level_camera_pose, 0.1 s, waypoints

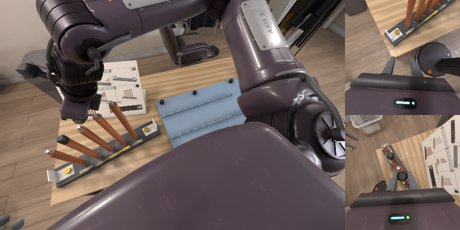R -278 348 198, -50 87 -3, -5 0 100, 26. L -481 502 -84, 11 87 49, 98 0 -21, 41. Base. Head -33 60. Camera 693, 0 87 50, 100 0 0
R431587299450587497495500600026 L380626229511587549598500479041 B500500500 E500500

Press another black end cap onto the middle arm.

R425590296450587498495500600001 L380626229511586549598500479041 E504500
